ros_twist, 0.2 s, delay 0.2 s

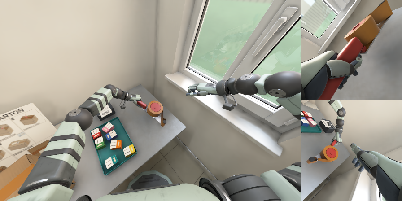R 437 -270 301, 13 11 -99, 75 64 17, 0, tips 54 80 67, 19 68 88, 4 71 93, -11 66 88. L 617 21 69, 0 -20 -98, -24 95 -19, 0, tips 47 -51 88, 17 -30 91, 4 -20 66, -5 -15 62. Base. Head -7 49. Camera 133 -11 674, 65 -7 -76, -11 -99 0

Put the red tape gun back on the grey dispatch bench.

right_twist: {linear: {x: 0.000, y: 0.000, z: 0.000}, angular: {x: 0.00, y: 0.00, z: 0.00}}
right_gripper: {position: 0.000}
right_thumb: {thumb_x: 0.000, thumb_y: 0.000, thumb_z: 0.000}
right_index: {index_x: 0.000, index_y: 0.000, index_z: 0.000}
right_middle: {middle_x: 0.000, middle_y: 0.000, middle_z: 0.000}
right_ring: {ring_x: 0.000, ring_y: 0.000, ring_z: 0.000}
left_twist: {linear: {x: -0.009, y: -0.008, z: -0.083}, angular: {x: -0.09, y: 0.03, z: -0.07}}
left_gripper: {position: 0.000}
left_thumb: {thumb_x: 0.000, thumb_y: 0.000, thumb_z: 0.000}
left_index: {index_x: 0.000, index_y: 0.000, index_z: 0.000}
left_middle: {middle_x: 0.000, middle_y: 0.000, middle_z: 0.000}
left_ring: {ring_x: 0.000, ring_y: 0.000, ring_z: 0.000}
cmd_vel: {linear: {x: 0.000, y: 0.000}, angular: {z: 0.00}}
head: {pan: 0.00, tilt: 0.00}
